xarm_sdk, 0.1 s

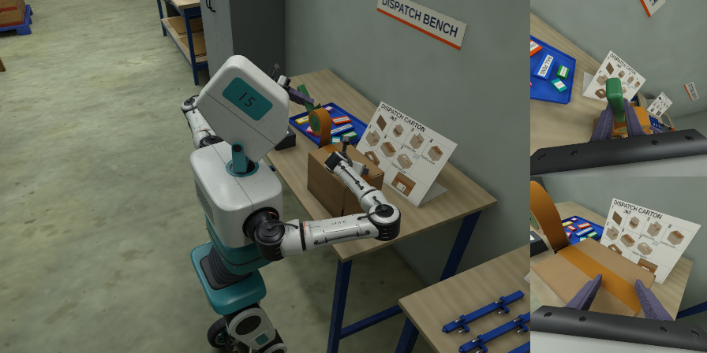R 552 46 1080, 67 40 -62, 51 -86 0, 77. L 556 405 1188, 72 -56 -42, 1 -59 81, 22. Base. Camera -279 -928 2074, 32 70 -64, 90 -44 -3
right.set_servo_cartesian([552.0, 46.1, 1079.9, -180.0, -51.6, 31.0])
right.set_gripper_position(513)
left.set_servo_cartesian([556.0, 404.6, 1188.2, 117.4, -24.7, 40.1])
left.set_gripper_position(148)
base.move(0.0, 0.0, 0.0)

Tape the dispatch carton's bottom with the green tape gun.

right.set_servo_cartesian([551.5, 44.1, 1066.2, -179.8, -49.7, 30.6])
left.set_servo_cartesian([556.8, 400.8, 1176.0, 115.6, -23.1, 40.5])
left.set_gripper_position(2)
